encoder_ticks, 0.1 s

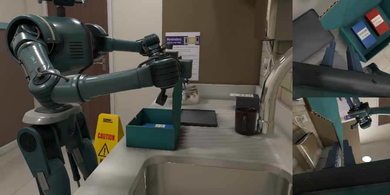R joints 56 39 -37 63 -37 86 103, 548 -187 275, -6 100 1, -100 -6 2, 11. L joints 81 47 -80 121 -112 70 32, 464 90 176, 42 -34 -84, -69 -73 -5, 26. Torso joints 475. Base. Camera 685 -973 336, -28 94 -20, 96 28 0
2686,2496,1625,2761,1627,3028,3217,11,2974,2581,1139,3428,774,2840,2411,26,475,0,0,2048

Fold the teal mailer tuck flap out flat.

2687,2496,1625,2759,1627,3029,3216,0,2981,2613,1154,3346,898,2788,2091,26,475,0,0,2048
